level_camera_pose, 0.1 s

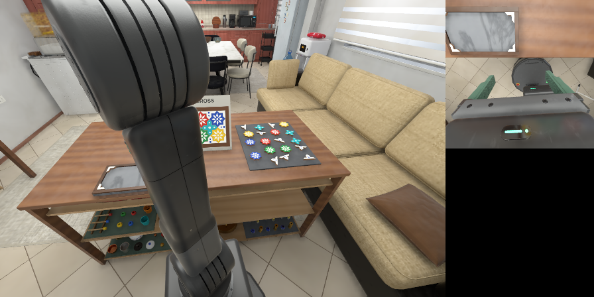R -252 408 462, 0 100 0, 98 0 21, 110. Base. Camera 633, 0 64 77, 100 0 0
R437602365500600500598500521110 B500500500

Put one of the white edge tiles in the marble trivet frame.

B513442538
